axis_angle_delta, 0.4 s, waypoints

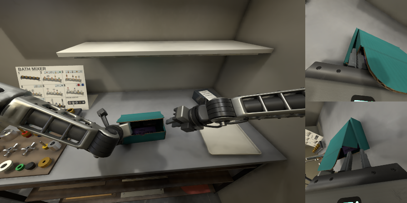R 407 -136 936, 48 45 -76, -14 -81 -57, 24. L 445 90 898, 74 -2 -67, 10 -99 14, 2. Base. Head -8 38. Camera 125 -12 1292, 78 -11 -62, -14 -99 0

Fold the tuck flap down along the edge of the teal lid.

right position: 0.0 0.2 0.9; rotation: 0.84 0.52 0.14 22.1; gripper: 3.2
left position: 0.0 0.0 0.0; rotation: -0.60 -0.67 0.43 0.1; gripper: 0.0
base: 0.0 0.0 0.0
